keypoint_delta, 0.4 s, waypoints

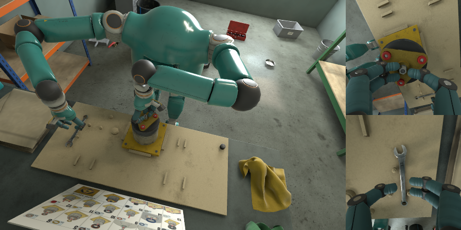R -358 712 406, 1 100 0, -98 1 22, 22, tips 0 -20 130, 12 19 131, -12 19 131. L -43 591 404, 0 100 1, -57 1 -82, 14, tips 0 17 129, 12 -15 131, -12 -14 130. Base. Camera 766, 10 81 58, 99 -12 0

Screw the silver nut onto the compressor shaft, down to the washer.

R500500500504500499496500501t500499500i500500500m500500500 L502499499525500505472501496t500495500i500505499m500504500 B500500500
